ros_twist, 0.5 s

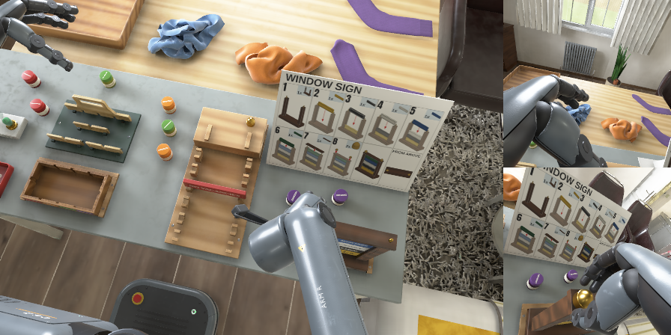R 399 -405 1080, 0 -2 -100, 85 -53 1, 34, tips 17 22 124, 26 72 124, 6 72 125, -13 40 67. L 576 80 1317, 24 -70 -67, -94 -35 3, 96, tips 17 13 122, 29 -106 123, 6 -107 125, -18 -107 121. Base. Camera 197 -344 1858, 35 8 -93, 21 -98 0

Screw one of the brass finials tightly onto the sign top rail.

right_twist: {linear: {x: -0.001, y: 0.003, z: 0.001}, angular: {x: 0.02, y: 0.00, z: -0.15}}
right_gripper: {position: 0.017}
right_thumb: {thumb_x: 0.000, thumb_y: 0.017, thumb_z: 0.001}
right_index: {index_x: -0.001, index_y: -0.014, index_z: -0.002}
right_middle: {middle_x: 0.000, middle_y: -0.021, middle_z: 0.002}
right_ring: {ring_x: 0.000, ring_y: 0.000, ring_z: 0.000}
left_twist: {linear: {x: 0.000, y: 0.000, z: 0.000}, angular: {x: 0.00, y: 0.00, z: 0.00}}
left_gripper: {position: 0.096}
left_thumb: {thumb_x: 0.000, thumb_y: 0.000, thumb_z: 0.000}
left_index: {index_x: 0.000, index_y: 0.000, index_z: 0.000}
left_middle: {middle_x: 0.000, middle_y: 0.000, middle_z: 0.000}
left_ring: {ring_x: 0.000, ring_y: 0.000, ring_z: 0.000}
cmd_vel: {linear: {x: 0.000, y: 0.000}, angular: {z: 0.000}}
